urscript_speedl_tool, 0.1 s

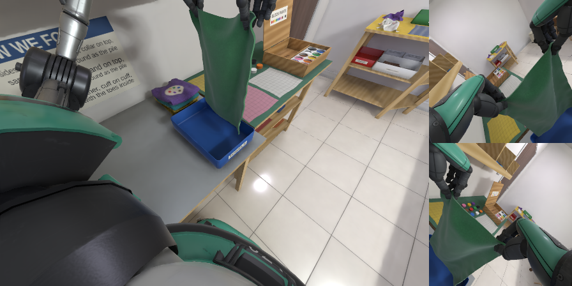R 71 101 416, 13 96 23, 46 -27 84, 0, tips 16 41 125, 23 52 126, 5 49 125, -13 47 122, -27 48 110. L -54 102 552, 24 97 11, -87 26 -41, 0, tips 18 -40 124, 21 -53 126, 5 -48 126, -12 -47 122, -28 -49 109. Base. Head 32 49. Camera 527, -4 80 59, 100 5 0

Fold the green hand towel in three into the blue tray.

speedl(in_tool([-0.005, -0.004, 0.065, 0.09, -0.01, 0.00]), a=5) # right
rq_move(255) # right
set_thumb([0.000, 0.000, 0.000]) # right
set_index([0.000, 0.000, 0.000]) # right
set_middle([0.000, 0.000, 0.000]) # right
set_ring([0.000, 0.000, 0.000]) # right
set_little([0.000, 0.000, 0.000]) # right
speedl(in_tool([-0.003, 0.002, 0.065, -0.03, -0.03, 0.01]), a=5) # left
rq_move(255) # left
set_thumb([0.000, 0.000, 0.000]) # left
set_index([0.000, 0.000, 0.000]) # left
set_middle([0.000, 0.000, 0.000]) # left
set_ring([0.000, 0.000, 0.000]) # left
set_little([0.000, 0.000, 0.000]) # left
set_base([0.000, 0.000, 0.00])
set_head([0.00, 0.00])
